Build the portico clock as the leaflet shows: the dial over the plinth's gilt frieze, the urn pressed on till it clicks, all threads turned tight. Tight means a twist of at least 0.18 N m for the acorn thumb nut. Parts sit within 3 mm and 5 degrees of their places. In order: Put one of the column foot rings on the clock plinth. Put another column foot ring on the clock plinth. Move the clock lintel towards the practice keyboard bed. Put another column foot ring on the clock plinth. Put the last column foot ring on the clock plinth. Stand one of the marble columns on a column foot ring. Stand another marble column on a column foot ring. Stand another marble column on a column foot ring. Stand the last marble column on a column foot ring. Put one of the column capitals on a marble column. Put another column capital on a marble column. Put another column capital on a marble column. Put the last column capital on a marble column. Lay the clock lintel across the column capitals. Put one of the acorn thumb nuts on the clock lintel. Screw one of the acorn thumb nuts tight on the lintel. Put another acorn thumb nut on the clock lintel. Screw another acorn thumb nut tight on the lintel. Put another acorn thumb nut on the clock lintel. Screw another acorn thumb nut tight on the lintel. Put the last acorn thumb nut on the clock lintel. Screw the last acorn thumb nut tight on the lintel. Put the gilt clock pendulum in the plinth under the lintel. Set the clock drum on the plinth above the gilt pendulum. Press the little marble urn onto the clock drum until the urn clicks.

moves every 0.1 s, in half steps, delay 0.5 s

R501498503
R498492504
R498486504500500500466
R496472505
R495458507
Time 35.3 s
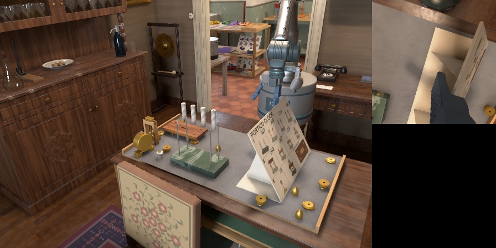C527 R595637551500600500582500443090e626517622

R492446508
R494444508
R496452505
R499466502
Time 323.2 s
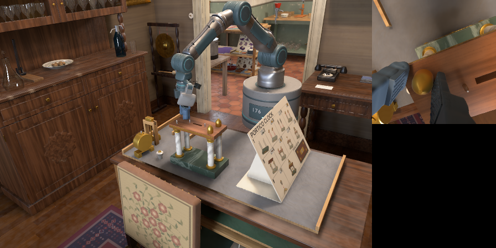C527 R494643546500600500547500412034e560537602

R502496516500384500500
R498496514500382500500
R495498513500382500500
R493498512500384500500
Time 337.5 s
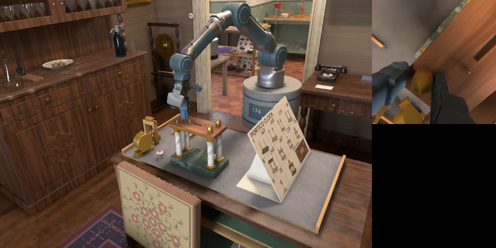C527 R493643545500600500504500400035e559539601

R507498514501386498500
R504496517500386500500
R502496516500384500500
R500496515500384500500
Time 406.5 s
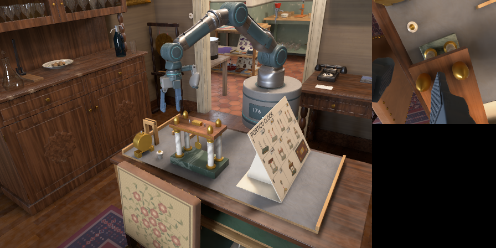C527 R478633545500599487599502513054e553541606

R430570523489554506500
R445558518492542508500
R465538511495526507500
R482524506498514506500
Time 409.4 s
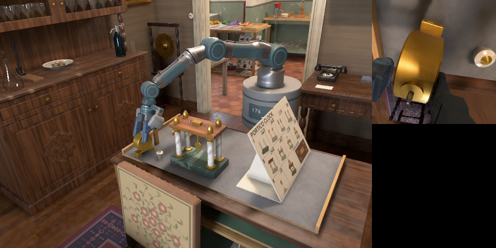C527 R439677553480596479571500429054e531580607

hold
hold
R504496502500500500460
R504496502500500500460
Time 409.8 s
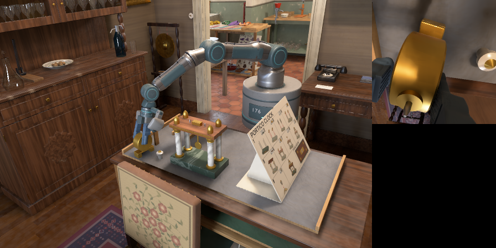C527 R438679553479596479571500429054e531581607

R504496502500500500460
R504496500500500500490
R504496500500500500490
R504496502500500500490
hold
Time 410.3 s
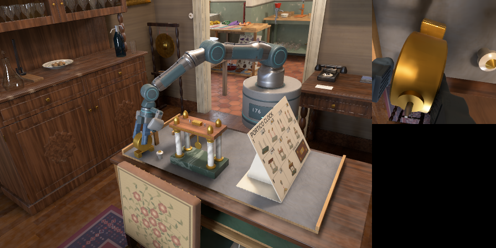C527 R438679553480596479571500429043e531582607

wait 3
R504492500
R506484500
R507468499500502500500
R510448498502504501500
R517430496504508500500
R525416493507514499500
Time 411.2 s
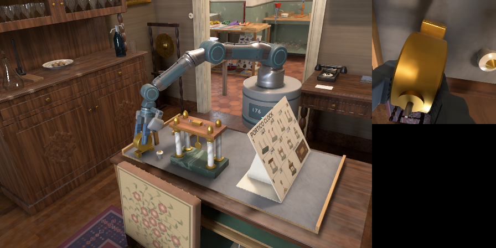C527 R438679553479596479571500429041e531582607

R533408488509520499500
R538408486512524498500
R542412483512526498500
R543414481509526499500
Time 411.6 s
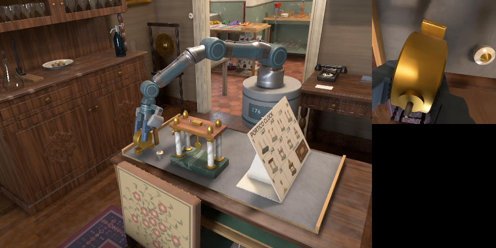C527 R440671552480596481568500427041e533576606

R545414480508528501500
R547414481508528501500
R547414481507528503500
R548416479507528503500
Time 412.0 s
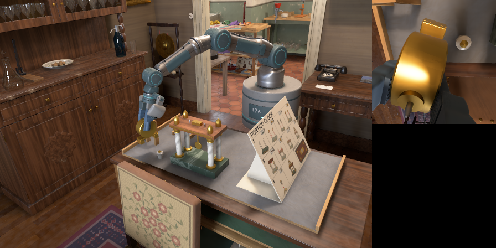C527 R446654549479597491556504417041e539565603

R550416480507530505500
R554420479504532506500
R559424479504534506500
R565430479502536505500
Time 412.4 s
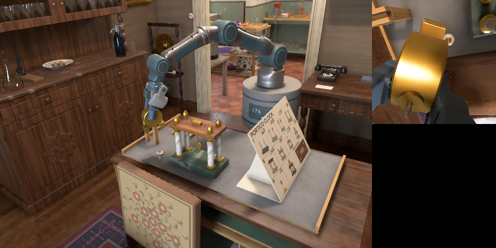C527 R455638545477597500538509408041e546556599

R570440477500542504500
R576448478500546504500
R584462476498550506500
R586478475495552507500
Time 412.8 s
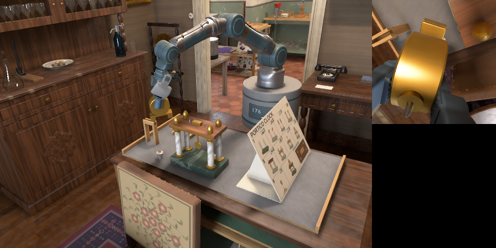C527 R465622540475596509516513402041e554548596

R585494473493552506500
R581510471491550505500
R570520473491542505500
R557524478491532505500
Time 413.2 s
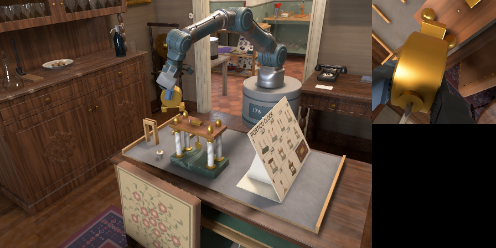C527 R480613535475595516483512402041e562543593

R537518483494520504500
R524510490497512503500
R510502496
hold
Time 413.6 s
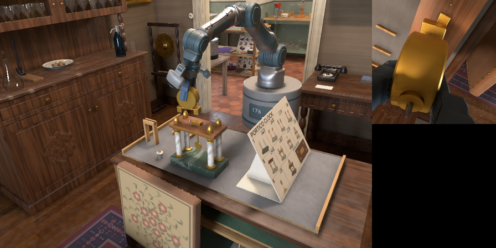C527 R496615529477595519450505414041e570538591

R503494503
R503494503
hold
hold
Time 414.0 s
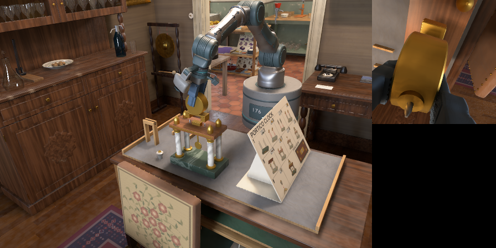C527 R501619526476595518441501419041e573538590

R501494503
R500494504
hold
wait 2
R504498502
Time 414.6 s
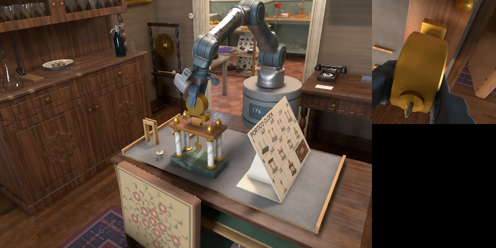C527 R501619526476595518441501419041e573538590

R504502502
R504506502
R502508501498500499500
R501514503
R503516503
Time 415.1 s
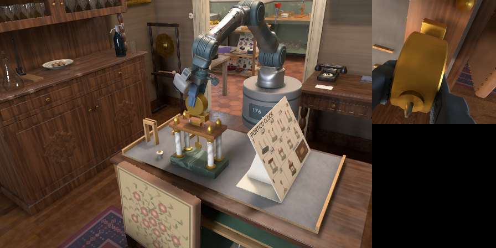C527 R501619527476595518441501419041e573538590

R504514502
R504510502
R504508502
hold
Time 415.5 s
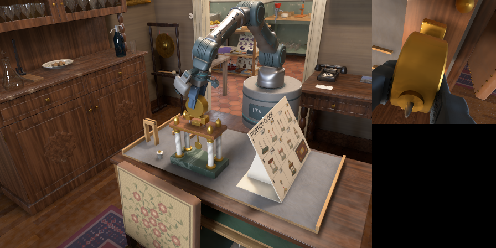C527 R501622527476596517441500419041e572538590

R504498502
hold
hold
R504498502500500500512
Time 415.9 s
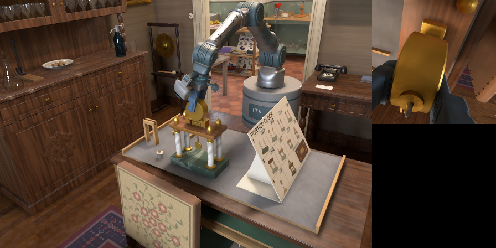C527 R501626527476595517441500419041e572539589

hold
hold
hold
hold
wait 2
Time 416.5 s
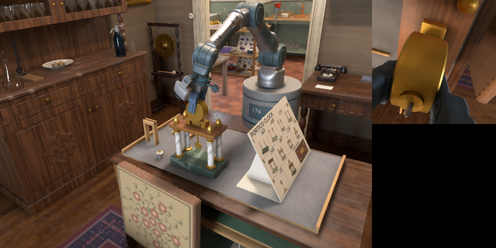C527 R501626527476596517441500419043e572539589

R501494503
R499490502
R500478500
R500464500
R501448498
R502438501
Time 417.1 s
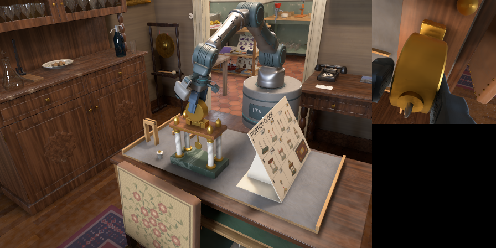C527 R501626527476596518441500419053e572539589

R500432500500498500500
R497434503501492498500
R490446504500480496500
R482462506499468493500
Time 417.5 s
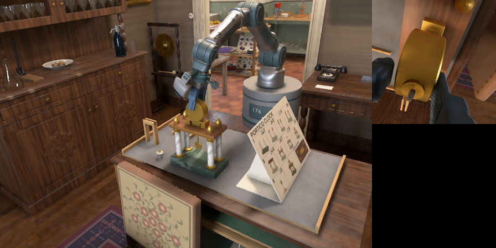C527 R500620526476595518441500419053e572538589

R473484508498450488500
R466504514500434485500
R460522518502424484500
R459532520504420484500
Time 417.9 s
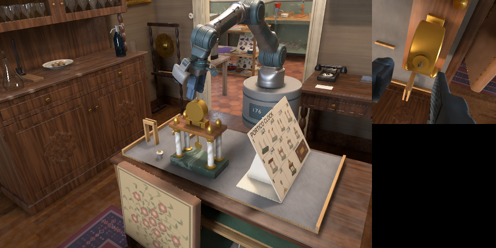C527 R499607526476596516447501415053e572536591

R461540521504418486500
R461542521504416486500
R462542523503416488500
R461546525504416491492
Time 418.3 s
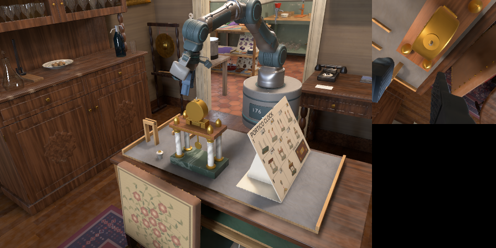C527 R492608528481598507487505401053e568537595

R462548528503416493500
R464548528502416494500
R464550530502416494500
R464554530502416496500
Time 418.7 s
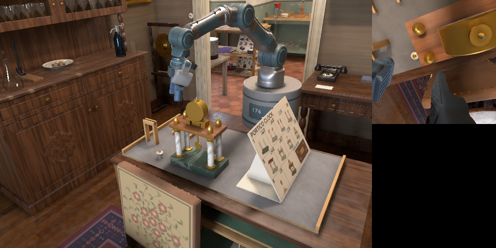C527 R484617532489599501546506411053e560542597

R464560530503416497500
R466562529503416497500
R469568528503416499500
R472574525503414499500
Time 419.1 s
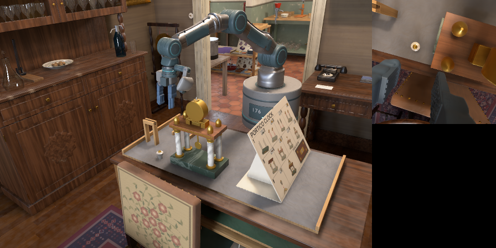C527 R475627538495600498588503453045e552548598

R477582525502414501500
R480592522502416501500
R483598519502422501500
R487598516502428501500
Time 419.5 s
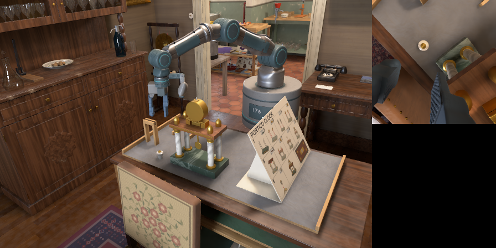C527 R467641543499600498599501511045e545558599

R493590512502440501500
R497574507501454503500
R500550504501472503500
R501528503499484502500
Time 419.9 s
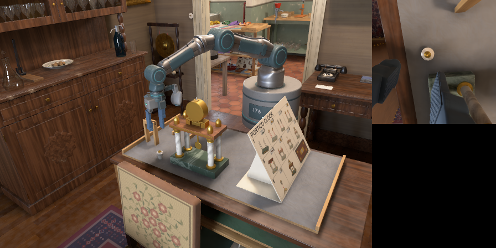C527 R462660548501600499576500565045e539570599

R504510502
R504502502
hold
hold
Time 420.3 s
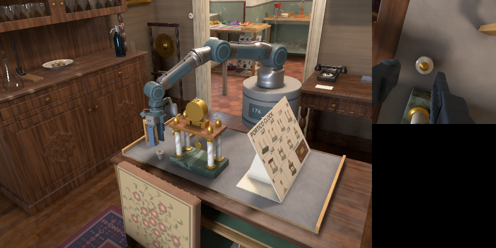C527 R460676549501600500550499587045e536580598

hold
hold
R506494500
hold
hold
